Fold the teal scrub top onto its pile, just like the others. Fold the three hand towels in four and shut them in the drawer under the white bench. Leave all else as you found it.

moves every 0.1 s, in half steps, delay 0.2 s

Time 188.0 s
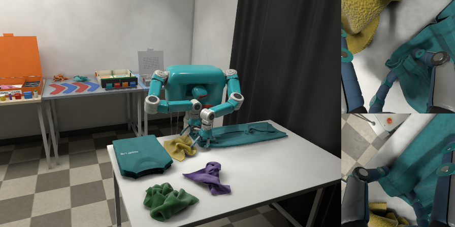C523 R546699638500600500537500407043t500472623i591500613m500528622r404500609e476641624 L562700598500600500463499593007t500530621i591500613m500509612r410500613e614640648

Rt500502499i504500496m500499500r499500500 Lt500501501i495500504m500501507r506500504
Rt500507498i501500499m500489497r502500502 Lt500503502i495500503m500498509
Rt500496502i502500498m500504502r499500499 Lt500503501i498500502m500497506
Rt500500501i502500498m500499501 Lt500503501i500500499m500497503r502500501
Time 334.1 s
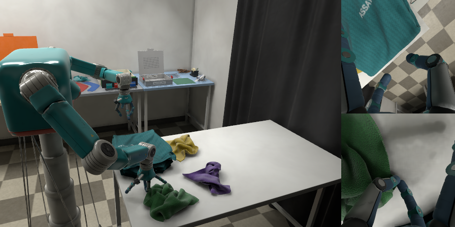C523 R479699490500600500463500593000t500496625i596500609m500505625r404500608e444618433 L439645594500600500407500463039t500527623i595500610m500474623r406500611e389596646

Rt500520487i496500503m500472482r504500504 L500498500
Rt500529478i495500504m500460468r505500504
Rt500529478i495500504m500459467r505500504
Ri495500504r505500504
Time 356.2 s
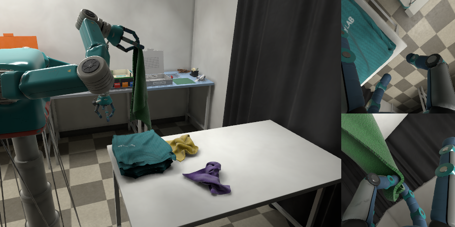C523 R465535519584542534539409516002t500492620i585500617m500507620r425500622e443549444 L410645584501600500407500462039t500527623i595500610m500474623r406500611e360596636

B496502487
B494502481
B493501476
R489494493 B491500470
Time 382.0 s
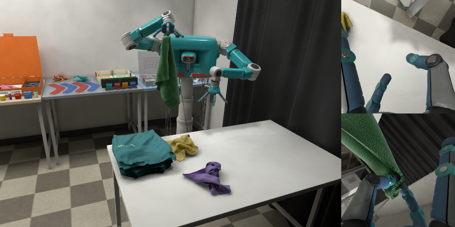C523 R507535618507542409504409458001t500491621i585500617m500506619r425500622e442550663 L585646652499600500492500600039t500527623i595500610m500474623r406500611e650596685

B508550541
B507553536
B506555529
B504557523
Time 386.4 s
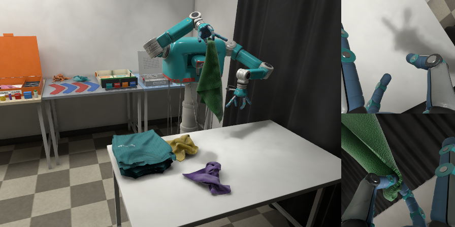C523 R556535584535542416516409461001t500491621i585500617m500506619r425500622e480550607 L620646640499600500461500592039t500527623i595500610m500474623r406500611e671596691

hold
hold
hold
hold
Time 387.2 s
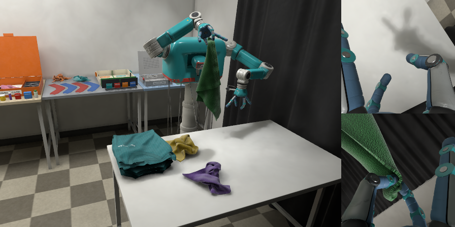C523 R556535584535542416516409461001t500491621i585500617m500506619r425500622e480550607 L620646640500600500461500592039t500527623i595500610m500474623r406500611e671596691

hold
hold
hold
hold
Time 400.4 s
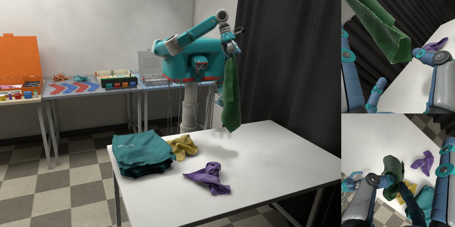C523 R585556590530591471407521469000t500490621i585500617m500504618r425500622e509546612 L595641634485488402401500515064t500539623i595500610m500461623r406500611e611642758

hold
hold
hold
Le513502497
hold
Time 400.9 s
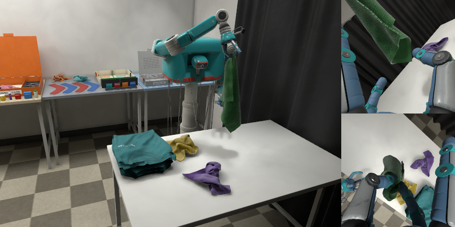C523 R585556590530591471407521469000t500490621i585500617m500504618r425500622e509546612 L595641634485488402401500515064t500539623i595500610m500461623r406500611e611642758

hold
Le513500497
hold
hold
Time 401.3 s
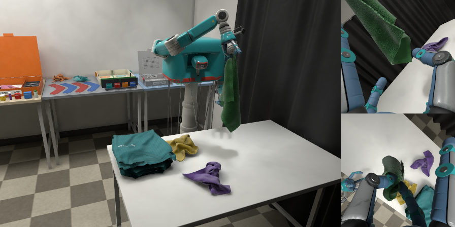C523 R585556590530591471407521469000t500490621i585500617m500504618r425500622e509546612 L595641634485488402401500515064t500539623i595500610m500461623r406500611e614643758

Le513500497
hold
hold
Le513500497
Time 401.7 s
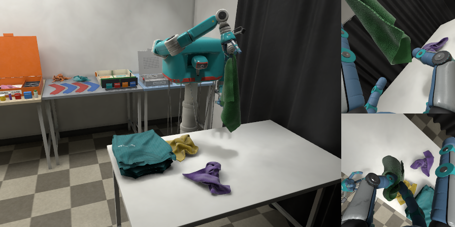C523 R585556590531591471407521469000t500490621i585500617m500504618r425500622e509546612 L595641634485488402401500515064t500539623i595500610m500461623r406500611e616643757

hold
Le520500495
Le522500494
Le522500494
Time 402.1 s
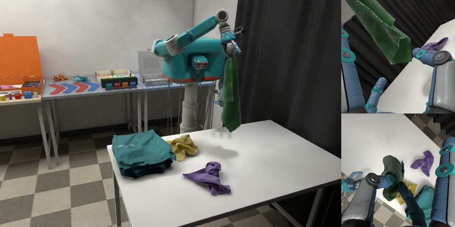C523 R585556590530591471407521469000t500490621i585500617m500504618r425500622e509546612 L595641634485488402401500515064t500539623i595500610m500461623r406500611e619643757

Le525498492
Le534498491
Le544496485
Le556492478
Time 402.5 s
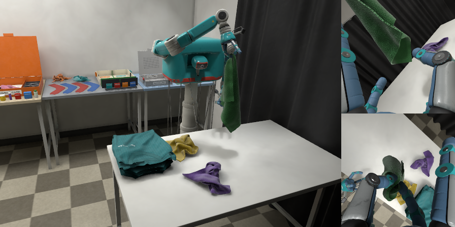C523 R585555590531591471407521469000t500490621i585500617m500504618r425500622e509546612 L595641634485488402401500516064t500539623i595500610m500461623r406500611e624642755

Lt500499500m500501500r497500498e569488469
L498496499502498501500t500497500i501500499m500504500e549492474
L494494498t500492499i499500500m500511498r500500499e507500490
L487488494502494501500t500497499i501500499m500505499r499500499e468508502
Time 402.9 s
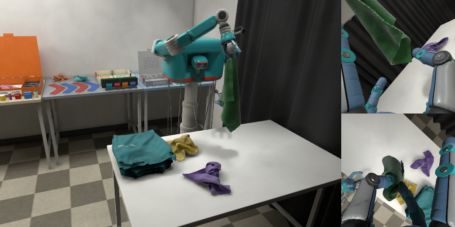C523 R585556590530591471407521469000t500490621i585500617m500504618r425500622e509546612 L595641633485488402401500515063t500538623i595500610m500462623r405500610e636641750

L480482490504492501500t500501500i503500497m500499500e448512502
R499496504 L475478487504490499500i502500498
L473476484504486499500i503500497e436512491
L475474478506484500500i502500498e438510483
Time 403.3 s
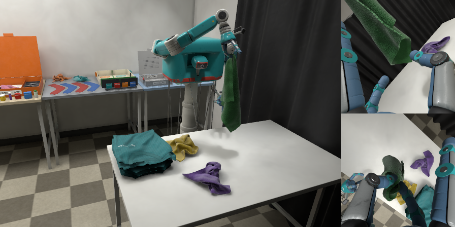C523 R585555590530591471407521469000t500490621i585500617m500504618r425500622e509546612 L592639632489490401401499511056t500535623i593500611m500466623r404500609e627643750

L475474477506484500500i502500498
L478476475506484500500
L480480474508482500500i502500498
L487484473508480500500i502500498
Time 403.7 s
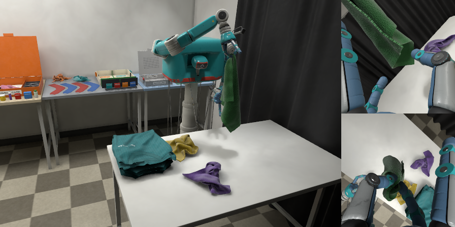C523 R585555591530591471407521469000t500490621i585500617m500504618r425500622e509546612 L587634627501494400400499499059t500537623i592500612m500464623r404500609e616644744

L493486473506480500500i502500498
L498492470504484499500
L505496466504490499500
L510498463502494501500
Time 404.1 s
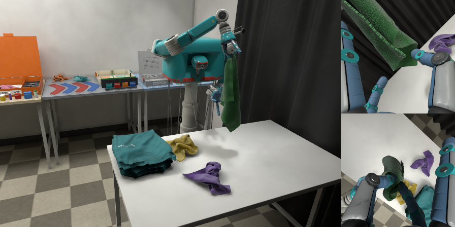C523 R585555590530591471407521469000t500490621i585500617m500504618r425500622e509546612 L585631621515499401401500485059t500537623i591500613m500464623r404500609e606644737

L510498463502494501500i504500497e501498461
L510496465502494501500e507498460
L511496470
L508498477500496500500i503500497
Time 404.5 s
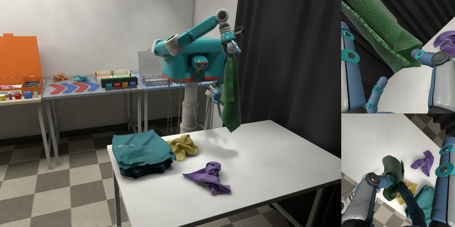C523 R585556590530591471407521469000t500490621i585500617m500504618r425500622e509546612 L587631612520501402402500480059t500537623i591500613m500464623r404500609e605644729

L506498485i503500497
L503496490i503500497
Li502500498
hold
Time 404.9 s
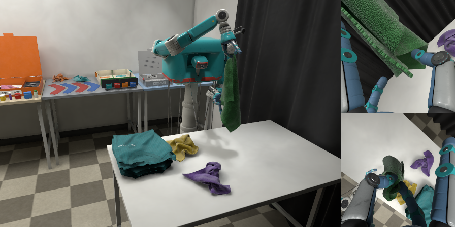C523 R585555590530591471407521469000t500490621i585500617m500504618r425500622e509546612 L589631607523501403403500477059t500537623i593500612m500464623r404500609e605643725

hold
Li502500498
Li502500498
Li502500498
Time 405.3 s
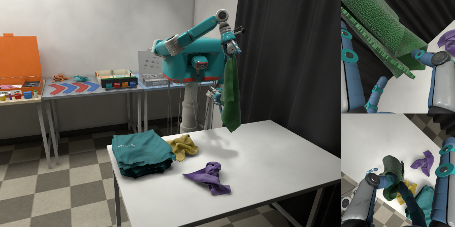C523 R585555590530591471407521469000t500490621i585500617m500504618r425500622e509546612 L589631607523502403403500477059t500537623i591500613m500464623r404500609e605643725

hold
Lt500497500i506500495m500503500
L500496500t500494499i505500495m500509498r501500501
L499496498t500496500i506500495m500504500r500500499
L497496495i503500497r500500499
L497496495t500494499i499500500m500508499r502500501
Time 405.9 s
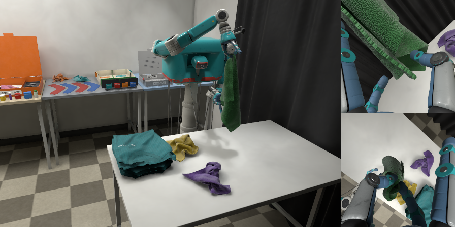C523 R585555590530591471407521469000t500490621i585500617m500504618r425500622e509546612 L589631607523502403403500477050t500532623i594500610m500469622r404500609e605643724

L497494495t500497501i500500499m500503501r499500499
Lt500496501i501500499m500504501r499500500
L499496498t500496499i501500499m500506499
Lt500485495i499500501m500520492r502500502
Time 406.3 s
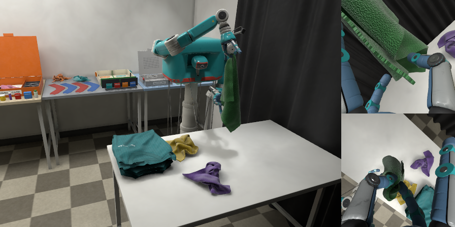C523 R585555590530591471407521469000t500490621i585500617m500504618r425500622e509546612 L589631606523502403403500477043t500529623i595500609m500472623r404500608e605643723

Lt500498499i501500500m500502499r501500501
Lt500493498i500500501m500509497r502500502
Lt500505503i501500500m500493504r499500499
Lt500497499i498500502m500505499r501500501
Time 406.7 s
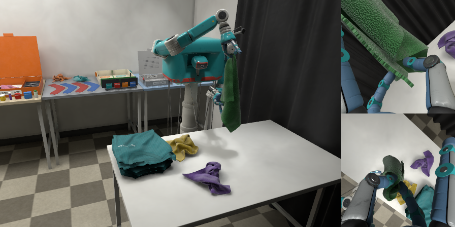C523 R585555590530591471407521469000t500490621i585500617m500504618r425500622e509546612 L589631605523502403403500477026t500521621i597500608m500482620r405500609e605643723

Lt500501502i500500499m500497503r499500499
Lt500496499i499500500m500505499r499500499
Lt500490496i498500502m500514493r501500501
Lt500499500i502500498m500502500r499500499
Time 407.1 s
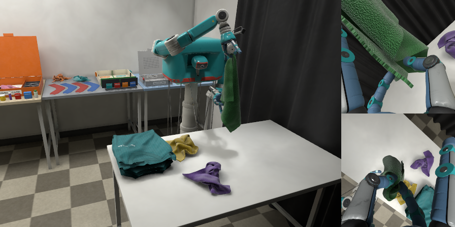C523 R585555590530591471407521469000t500490621i585500617m500504618r425500622e509546612 L589631605523502403403500477024t500520622i594500610m500482622r405500610e605643723

Lt500495498i501500499m500508497r501500500
Lt500504503i503500497m500494504r498500498
Lt500495498i501500499m500507497r499500499
Lt500502503i504500497m500493504r496500496
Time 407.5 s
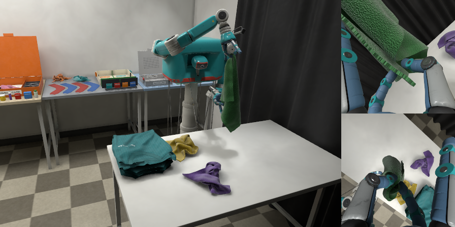C523 R585555590530591471407521469000t500490621i585500617m500504618r425500622e509546612 L589631605523502403403500477011t500515620i592500612m500490619r408500612e605643723

Lt500498499i503500497m500504499r497500497
Lt500493497i500500499m500511495r500500499
Lt500501501i502500498m500497502r496500497
Lt500496499i500500501m500504498r497500497
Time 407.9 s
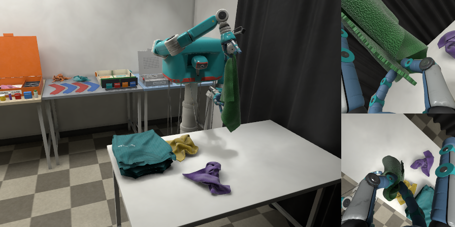C523 R585555590530591471407521469000t500490621i585500617m500504618r425500622e509546612 L589631605523502403403500477003t500511620i593500611m500494618r409500613e605643723

Lt500503504i503500498m500492505r495500495
Lt500499499i500500501m500503499r497500497
Lt500494496i497500502m500511494r499500499
Lt500501501i501500499m500497502r496500496
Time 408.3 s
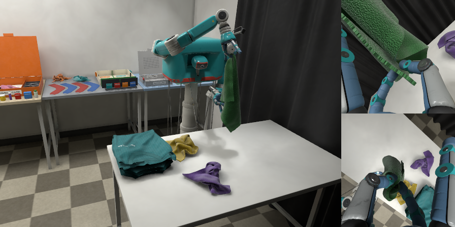C523 R585555590530591471407521469000t500490621i585500617m500504618r425500622e509546612 L589631605523502403403500477007t500512621i595500610m500491621r408500612e605643723

Lt500502502m500497502
Lt500494497i499500501m500509495r497500497
Lt500483489i495500504m500523483r500500499
Lt500481487m500526479r503500502
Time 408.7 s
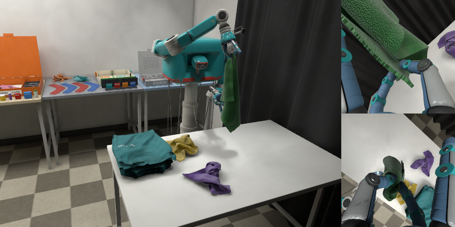C523 R585555590530591471407521469000t500490621i585500617m500504618r425500622e509546612 L589631605523502403403500477005t500511621i596500609m500493621r408500612e605643723

Lt500484490i495500504m500522483r504500503
Lt500485491i495500504m500521484r503500502
Lt500484489i494500504m500523481r501500501
Li494500504m500524480
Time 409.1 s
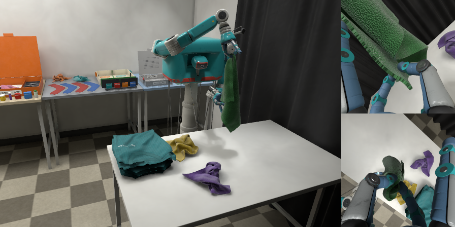C523 R585555590530591471407521469000t500490621i585500617m500504618r425500622e509546612 L589631605523502403403500477000t500508620i589500615m500495620r415500618e605643723

Lt500483488i494500504r499500499
Li494500503
Li495500503
Lr503500501
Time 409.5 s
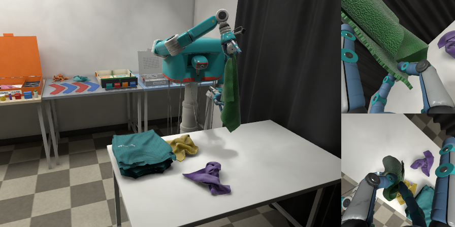C523 R585555590530591471407521469000t500490621i585500617m500504618r425500622e509546612 L589631605523502403403500477000t500508620i583500619m500495620r416500618e605643723

Li496500502r504500502
Li497500501r505500503
Lr505500503
Li498500501
hold
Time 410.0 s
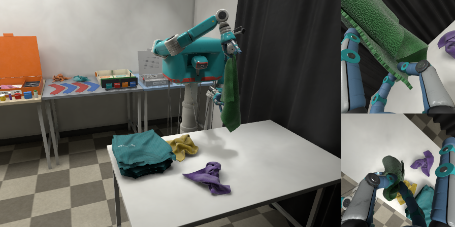C523 R585555590530591471407521469000t500490621i585500617m500504618r425500622e509546612 L589631605523502403403500477000t500508620i577500621m500495620r420500620e605643723

L502496501498502499500r501500500
R499498502499498502500 L504496499496506501500
R499500504497494503500 L509494496493512502500i499500500r501500500
R498500506497490503500 L512490493489516501500r502500501
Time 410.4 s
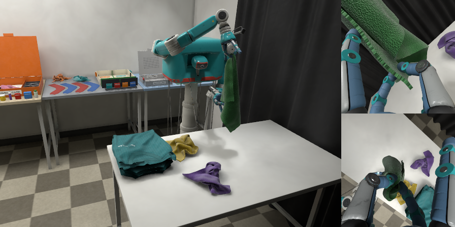C523 R585556590530591471407521468000t500490621i585500617m500504618r425500622e509546612 L589630605521500402402500479000t500508620i576500622m500495620r423500621e606643723

R498500506496488505500 L515488492487520501500
R496500505498486506500 L515486492485524502500
R498502506498484508500 L516486496485528502500
R498502506496484507500 L517486499487530501500
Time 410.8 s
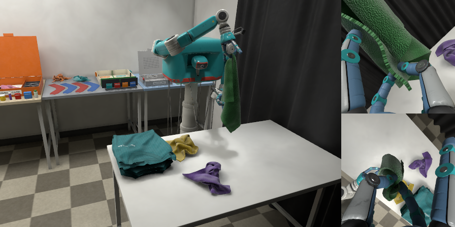C523 R585556591529591472410516460000t500490621i585500617m500504618r425500622e509546612 L592628603506492401400497494000t500507620i575500622m500495620r424500622e616643722

R498502508496484507500 L518484503489530501500
R498502508496484507500 L517484505489530501500
R498502508496484507500e494490500 L516484509491530502500
R496502507496484507500e492488500 L516486511492530500500
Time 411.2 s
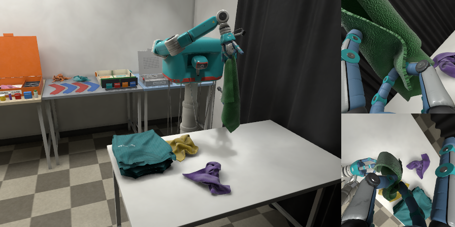C523 R585557592528592473415510449000t500490621i585500617m500504618r425500622e509546612 L595625603484483403401496516000t500507620i575500622m500495620r425500622e627642723

R496500505498486506500e494490500 L517484515494530498500
R496502505498486506500 L516488519496530499500m500525480
R498500506496484507500e496492501 L517486521499532498500
R498502506496484507500 L516486525499532498500
